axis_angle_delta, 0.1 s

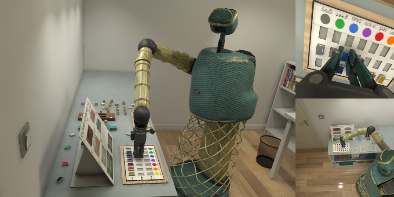R 759 218 29, -1 0 -100, 37 93 0, 18. Base. Camera 1333 1163 799, -50 -78 -37, -86 50 9

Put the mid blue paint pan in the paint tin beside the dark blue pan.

position: 0.0 0.0 -0.1; rotation: 0.00 0.03 1.00 0.5; gripper: 2.8
base: 0.0 0.0 0.0
